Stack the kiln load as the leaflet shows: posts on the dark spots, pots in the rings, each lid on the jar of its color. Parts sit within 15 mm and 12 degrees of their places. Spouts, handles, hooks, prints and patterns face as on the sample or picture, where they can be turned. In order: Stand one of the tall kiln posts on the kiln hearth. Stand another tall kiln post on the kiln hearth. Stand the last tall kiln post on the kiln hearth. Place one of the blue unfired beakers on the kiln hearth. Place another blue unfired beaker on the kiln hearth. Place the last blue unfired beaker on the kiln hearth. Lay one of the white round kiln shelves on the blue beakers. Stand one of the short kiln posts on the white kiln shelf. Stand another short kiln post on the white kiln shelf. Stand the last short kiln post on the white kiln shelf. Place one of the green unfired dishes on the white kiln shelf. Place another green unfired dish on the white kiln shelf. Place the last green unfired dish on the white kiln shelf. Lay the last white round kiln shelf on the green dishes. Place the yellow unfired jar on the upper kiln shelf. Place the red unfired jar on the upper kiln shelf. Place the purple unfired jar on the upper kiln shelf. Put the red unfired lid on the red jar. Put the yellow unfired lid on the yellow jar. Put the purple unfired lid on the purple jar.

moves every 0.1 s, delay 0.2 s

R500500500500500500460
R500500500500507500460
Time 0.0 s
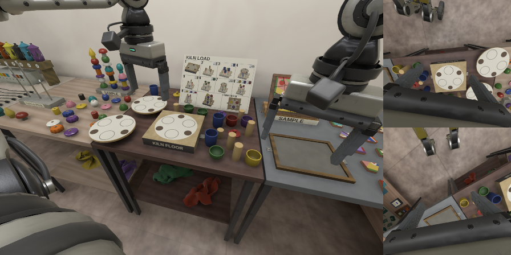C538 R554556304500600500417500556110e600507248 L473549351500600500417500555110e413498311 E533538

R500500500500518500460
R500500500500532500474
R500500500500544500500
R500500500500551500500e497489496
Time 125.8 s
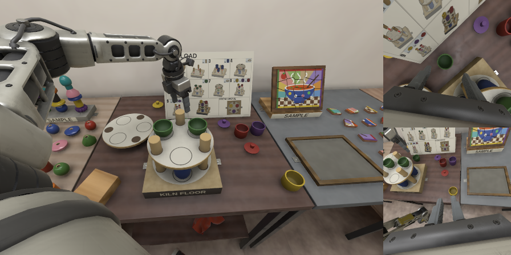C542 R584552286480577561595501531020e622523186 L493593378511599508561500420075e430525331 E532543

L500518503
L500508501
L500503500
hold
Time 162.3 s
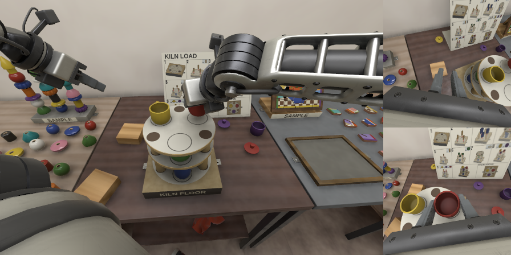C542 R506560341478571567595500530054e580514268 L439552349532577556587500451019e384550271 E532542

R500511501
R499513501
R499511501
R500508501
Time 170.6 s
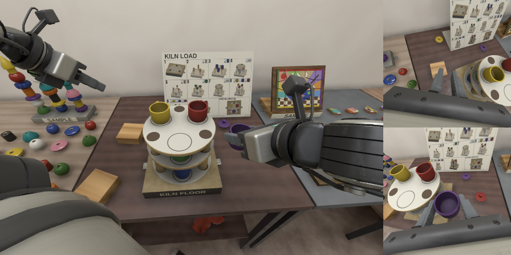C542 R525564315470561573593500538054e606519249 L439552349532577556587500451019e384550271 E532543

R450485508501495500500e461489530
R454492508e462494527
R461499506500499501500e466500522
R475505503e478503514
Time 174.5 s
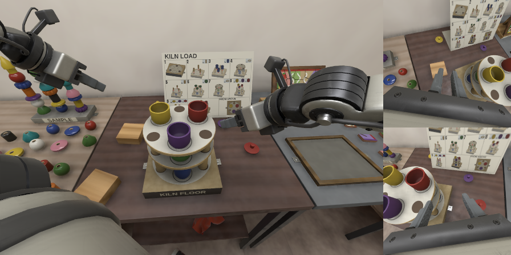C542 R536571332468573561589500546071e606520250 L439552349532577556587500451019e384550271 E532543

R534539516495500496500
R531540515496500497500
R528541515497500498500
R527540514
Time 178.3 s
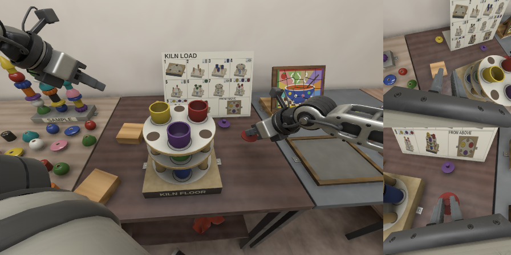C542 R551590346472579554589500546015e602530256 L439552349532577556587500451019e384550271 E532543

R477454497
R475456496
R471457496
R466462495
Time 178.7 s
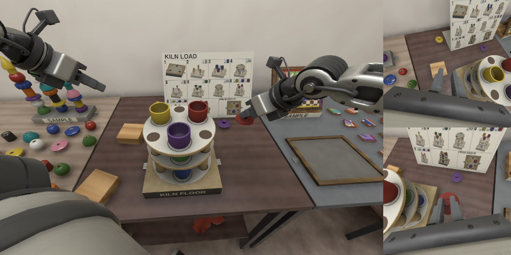C542 R541569345472579554589500546015e598518257 L439553349532577556587500451019e384550271 E532542

R462466494
R458472494
R455479494
R457488494
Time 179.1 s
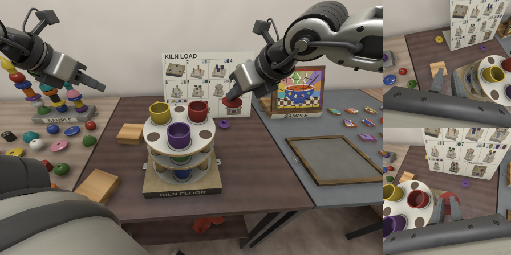C542 R526553343472579554589500546015e589508261 L439553349532577556587500451019e384550271 E532543

R463496495
R476504497
R487509498e491498503
R495507499
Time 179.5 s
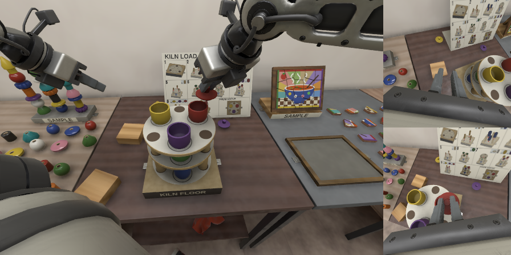C542 R508549340472579554589500546015e579505265 L439553349532577556587500451019e384550271 E532543

hold
hold
R500504500
R500509499
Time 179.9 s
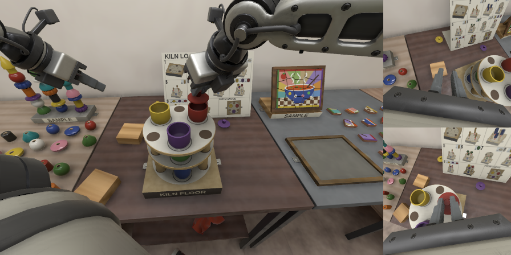C542 R506551340472579554589500546015e578504265 L439552349532577556587500451019e384550271 E532543

R500511499
R501510500
R501508500
R500506500
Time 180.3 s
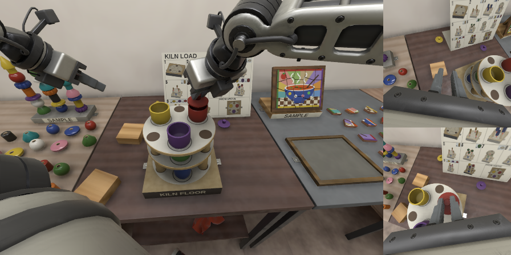C542 R506555340472579554589500547015e579506266 L439552349532577556587500451019e384550271 E532543

R500504500
hold
R500501500
hold
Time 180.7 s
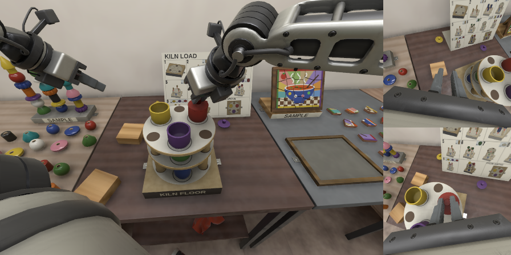C542 R506557340472579554588500547015e579507266 L439552349532577556587500451019e384550271 E532543

hold
R500500500500501500517
hold
hold
hold
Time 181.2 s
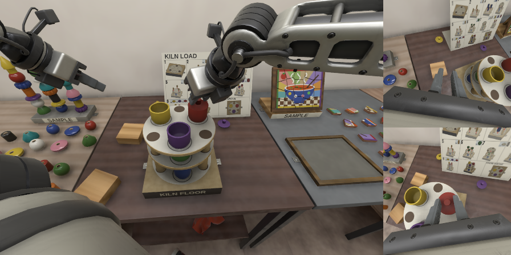C542 R506557340472579554589500546032e579507266 L439552349532577556587500451019e384550271 E532543

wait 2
R502495497 L501503505500500500512
R507489493 L503507511
R518485486 L505514520
R528484478 L507520529
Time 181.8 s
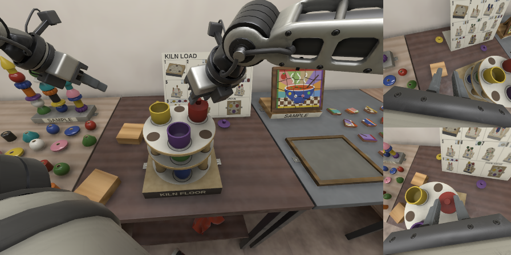C542 R508555339472579554589500546032e580505265 L439554352532577556587500451031e384549272 E532543

R537488473500501500500 L509524536501500500500
R542494471501503500500 L510527539502501499500e503493521
R544498470501503500500 L510528540502501499500
R544501470500503500500 L509527541502501499500
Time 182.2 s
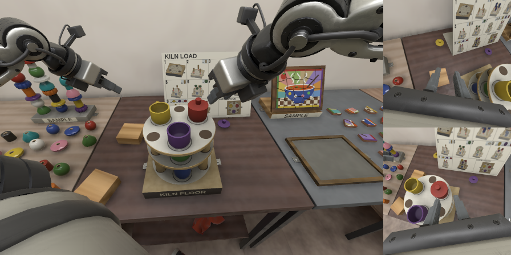C542 R523550327473579556590499544032e595502253 L443564366533576556587500450031e385545280 E532543

R545503471500504500500e534503459 L510528541502501499500
R546503471500504500500e532505456 L510528541502501499500
R545502470500503501500e530509453 L510528540502501499500
R545502470500503501500 L510528540502501499500
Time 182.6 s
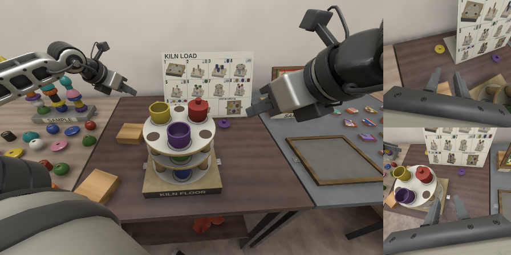C542 R542550314476578558592499539032e610504235 L447577384535574557586500449031e388539293 E532543

R545503471501503500500 L509528541503501499500
R545503471501504500500 L509527541
R545503471500503500500 L510528540502500499500
R544502471500503500500 L511529540502501499500
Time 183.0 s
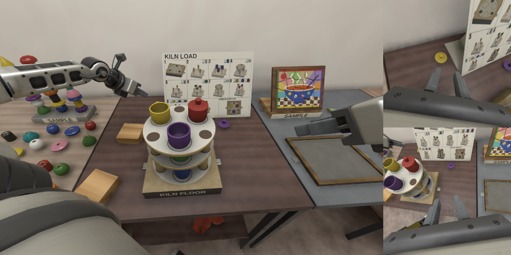C542 R562551301478576561594500534032e620511212 L452589402536572559585500447031e398533308 E532543

R541502473 L509528536
R536502475e499516457 L508525531
R527502482e497510469 L506519521
R517501490 L505513513
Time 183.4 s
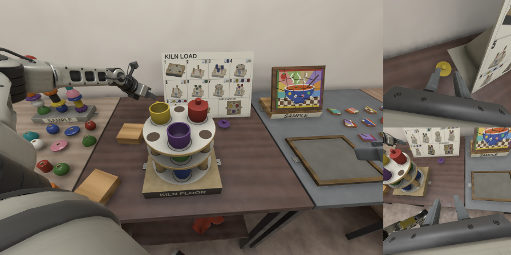C542 R580552289479576561595500532032e622520191 L456601417537571559584500446031e412534322 E532542

R508500495
L501502502
hold
hold
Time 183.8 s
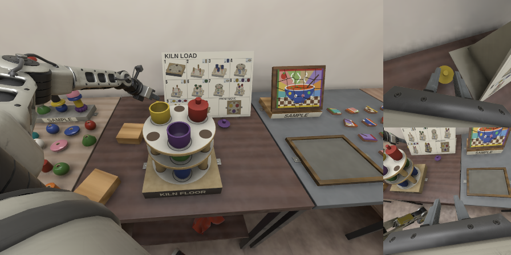C542 R584552286480576561595500532032e622521186 L457604421538571560584500446031e416536325 E532543

L502505501
L503510503
L503514504500500499500
L503514505
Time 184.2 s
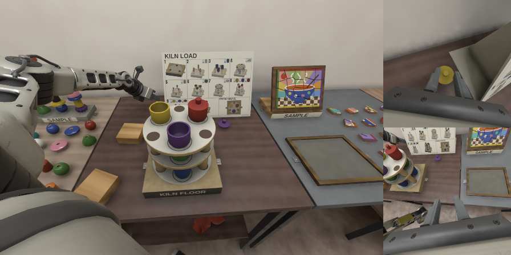C542 R584552286480576561595500532032e622521186 L458607421537571560584500447031e418538326 E532542

L502512504
L503509503
L501506502
L501503501
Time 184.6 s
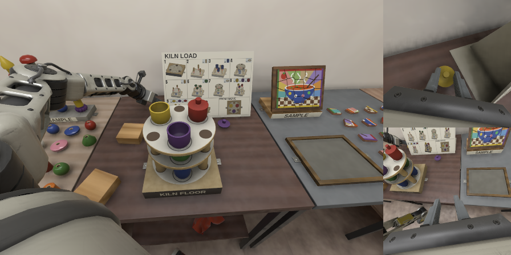C542 R584552286480576561595500532032e622521186 L459612423538571560584500447031e421542327 E532543

hold
hold
L500500500500500500480
hold
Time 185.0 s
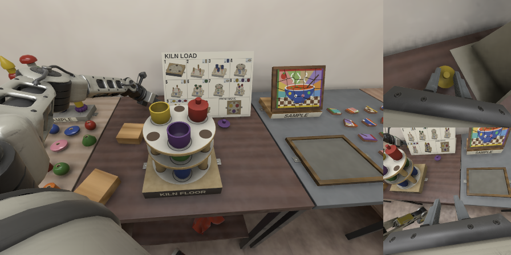C542 R584552286480576561595500532032e622521186 L459613423538571560585500447031e422543327 E532543

hold
hold
L500500500500500500494
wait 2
L500494498
L501486495
R500500500 L499474489500501500500
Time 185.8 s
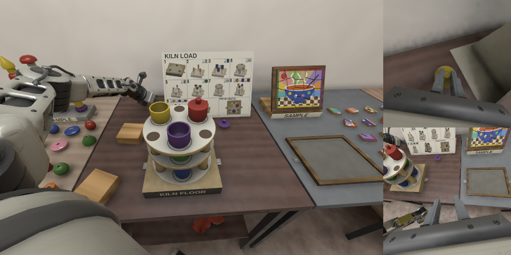C542 R584552286480576561595500532032e622521186 L459613423538571560584500446015e421542327 E532542

L496466482500502500500
L490464473500504500500
L484467466500507500500
L479471462500509500500
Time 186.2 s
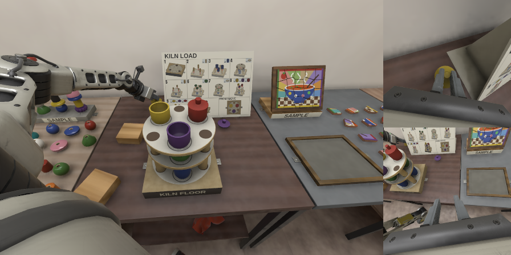C542 R584552286480576561595500532032e622521186 L458600417539571559583500445015e410533321 E532543

L477475460500511500500
L480476457500511500500
L486474455499512500500
L493472455499512500500
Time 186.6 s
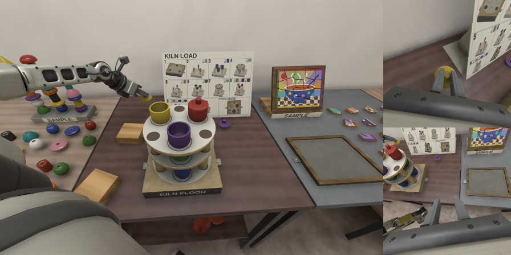C542 R584552286480576561595500532032e622521186 L448588400546570554575500434015e394534303 E532542

L499471455500512500500
L505471455500512500500e488512469
L509471455500512500500
L513470456500512499500
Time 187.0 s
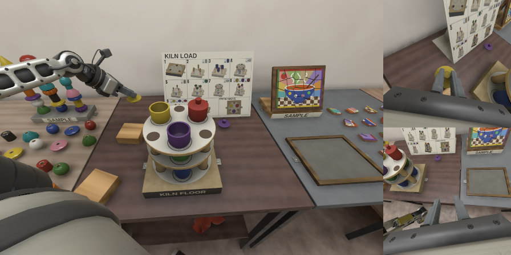C542 R584552286480576561595500532032e622521186 L446576380555571545563501422015e386539288 E532543

L517470457499512500500
L522471459499512500500
L526472461500512500500
L531473465500512500500e502501506
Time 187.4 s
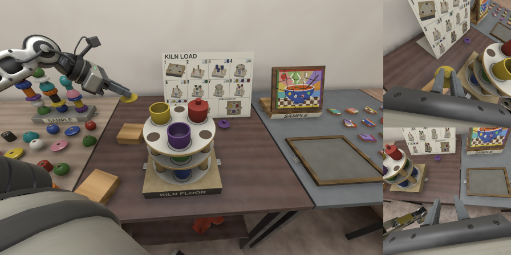C542 R584552286480576561595500532032e622521186 L452564362561571535549500413015e384541280 E532543

L537474469499511500500e503499514
L542477474500508500500e505493520
L543482477500506500500e506489522
L537489481e506492520
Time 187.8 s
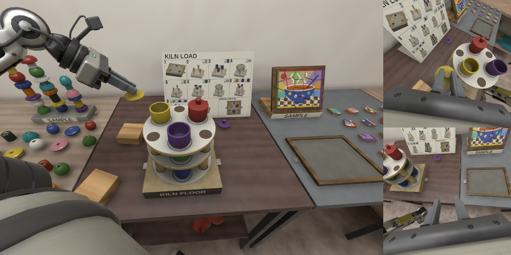C542 R584552286480576561595500532032e622521186 L467552347566571525535500406015e386540285 E532543

L529497484500502499500
L517504489
L506508494
L500507498
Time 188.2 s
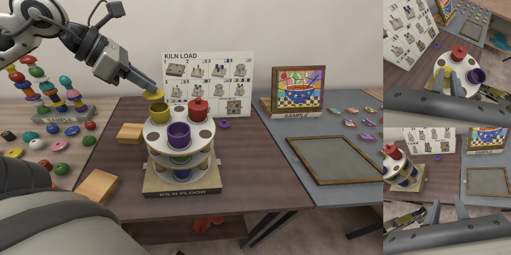C542 R584552286480576561595500532032e622521186 L481549339567571522530501405015e388537291 E532543

hold
L500500500
hold
L500500500
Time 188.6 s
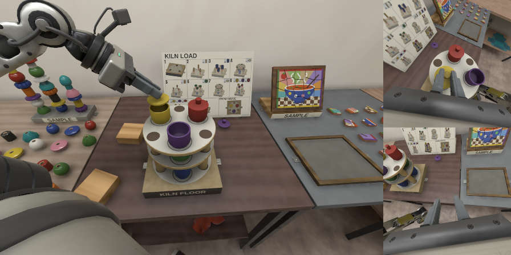C542 R584552286480576561595500532032e622521186 L482551338567571522530500405015e387538290 E532543

L500504500
L499509500499500500500
L499510500
L499509501
L500507500
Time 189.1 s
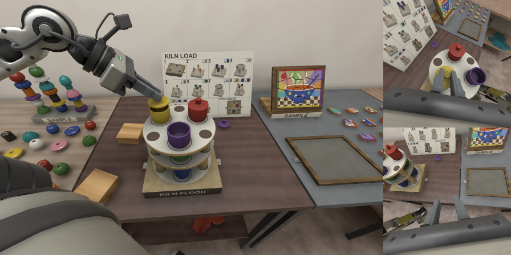C542 R584552286480576561595500532032e622521186 L482554338567571521530500405015e387538289 E532543

L500506500
L500504500
L500503500
hold
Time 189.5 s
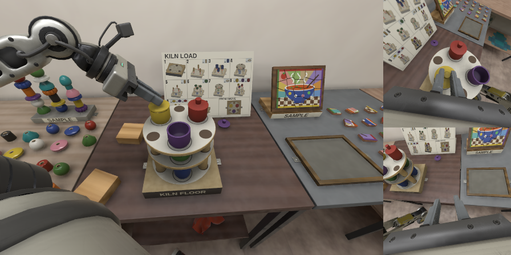C542 R584552286480576561595500532032e622521186 L482557338567571521530500405015e386538288 E532543

hold
L500500500500500500517
hold
hold
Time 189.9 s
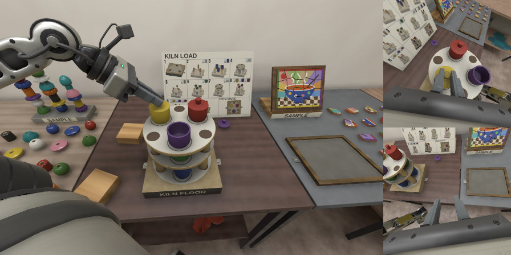C542 R584552286480576561595500532032e622521186 L482557338567571521530500405031e386538288 E532543

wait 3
R497503505 L496495500
R494506512 L490490500500499500500
R489512522 L481487502499494500500
R485517531501501500500 L474486505499489501500
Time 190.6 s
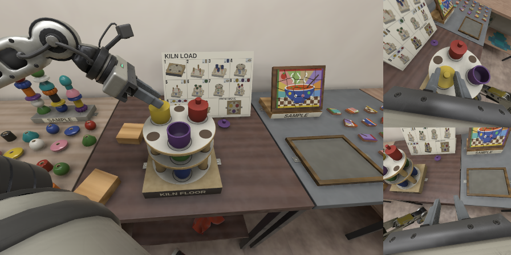C542 R583553287480576561595500532032e622520189 L480555338567571521531500405032e386538287 E532542

R482520537502502501500 L472490507499485502500
R480522540504502501500 L474495508499483502500e496507485
R480523542505503501500 L475499508498482501500e498507487
R480522543506503501500 L474500508498481502500
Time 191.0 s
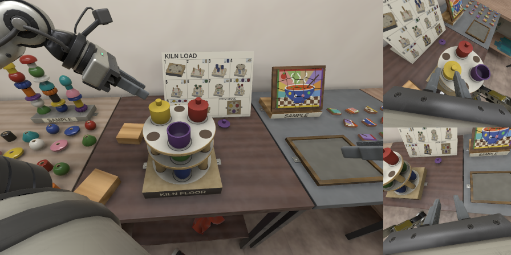C542 R577561301480575563595500530032e623519207 L469551340561572532547499412032e384541281 E532543

R479522543507503502500 L474501508499481502500
R480522543507504502500 L475501508499482502500
R480522542506504501500e487517542 L474502508499482502500
R480522542506503501500e484520540 L473502508499482502500
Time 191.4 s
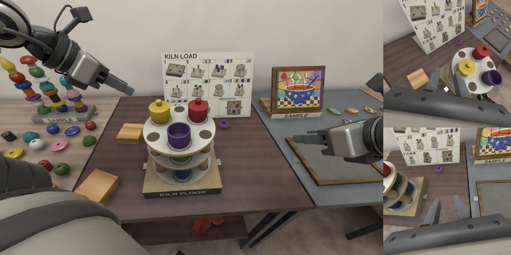C542 R567572323482568571597499525032e620524227 L457551344546575548572499431032e383542275 E532543

R480522543506503502500e482524538 L469503508499485502500
R480521543507504502500 L466503509499489501500
R480521543507504501500 L472503508499494500500
R481522543506504501500 L482503505
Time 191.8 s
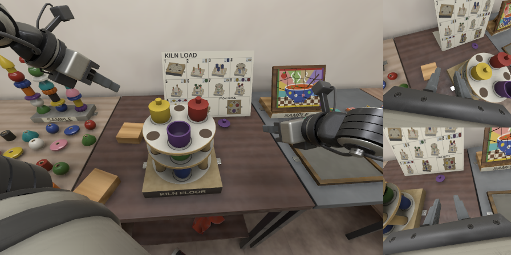C542 R559580339483562576598500521032e611533244 L445551347534576555585500448032e382543269 E532543

R481522543506504501500e469528529 L492501502
R481522542506503501500e466527527 L498500501e500503500
R481523542506503501500e462526525 L500500500
R482524541505503501500
